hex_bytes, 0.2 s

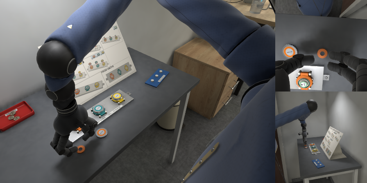R -211 596 406, 0 100 0, -68 0 -74, 32, tips 0 -28 159, 15 27 160, -15 27 160. Base. Camera 1511, 0 65 76, 100 0 0

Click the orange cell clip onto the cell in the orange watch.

812817896800800800CA3800800800800800800800800800800800800
